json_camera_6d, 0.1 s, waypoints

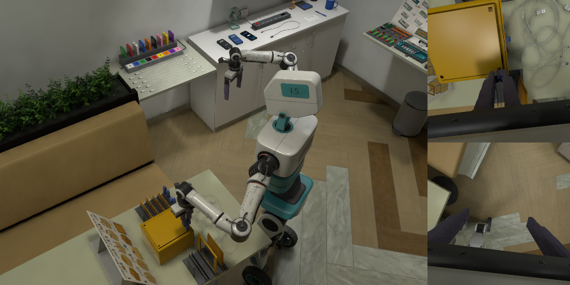R 112 -300 2381, -2 69 72, 55 -60 59, 128. L -133 389 1966, -1 70 72, 81 -42 42, 15. Base. Camera 1906, 2 -69 -72
{"right": {"position": [0.112, -0.300, 2.381], "rotation": [-0.838, -0.405, 0.365, 0.545, -0.600, 0.586], "gripper": 0.128}, "left": {"position": [-0.133, 0.389, 1.966], "rotation": [-0.588, -0.586, 0.557, 0.809, -0.416, 0.416], "gripper": 0.015}, "base": [0.000, 0.000, 0.000]}

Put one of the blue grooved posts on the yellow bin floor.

{"right": {"position": [0.111, -0.300, 2.381], "rotation": [-0.838, -0.405, 0.366, 0.545, -0.600, 0.585], "gripper": 0.128}, "left": {"position": [-0.135, 0.390, 1.969], "rotation": [-0.591, -0.589, 0.551, 0.806, -0.417, 0.420], "gripper": 0.000}, "base": [0.000, 0.000, -0.001]}
